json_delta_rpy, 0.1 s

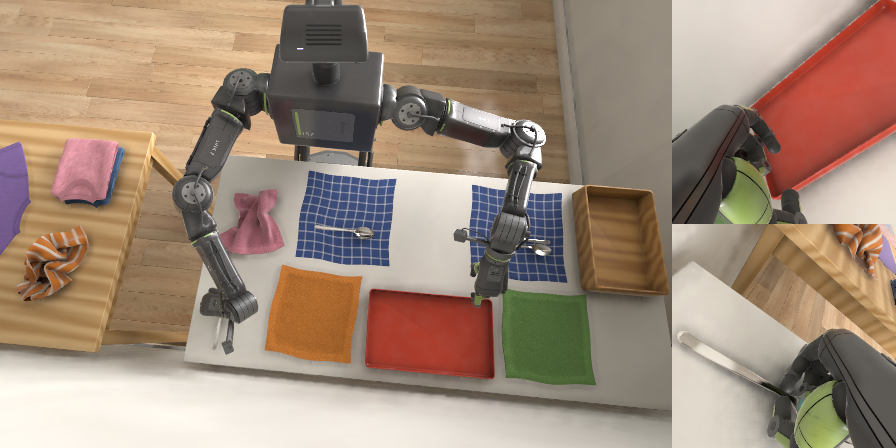R 601 -253 -1, -1 0 -100, -4 -100 0, 0, tips 18 35 106, 19 53 107, 7 44 72, -10 40 64, -21 39 58. L 469 444 120, 0 1 -100, -100 0 0, 24, tips 17 -20 106, 16 -74 108, 6 -44 74, -10 -40 66, -21 -39 59. Base. Camera 640 90 1125, -29 -3 -96, -10 99 0

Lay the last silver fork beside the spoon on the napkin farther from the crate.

{"right": {"grip": 0.01, "middle": {"middle_x": 0.1, "middle_y": 0.1, "middle_z": -2.2}, "ring": {"ring_x": 0.0, "ring_y": 0.0, "ring_z": -1.2}}, "left": {"grip": 0.26}}
